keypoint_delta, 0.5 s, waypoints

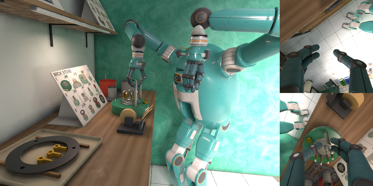R -14 195 980, -3 100 -2, -86 -3 -51, 20, tips 0 -19 145, 12 18 146, -12 18 146. L 203 129 644, -1 100 -1, 67 1 74, 35, tips 0 27 145, 12 -25 146, -12 -25 147. Base. Camera 386, 1 24 97, 100 -4 0

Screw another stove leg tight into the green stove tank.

R494500500473500519543501479t500501500i500500500m500500500 L500500500503500503497500497t500500500i500501500m500500500
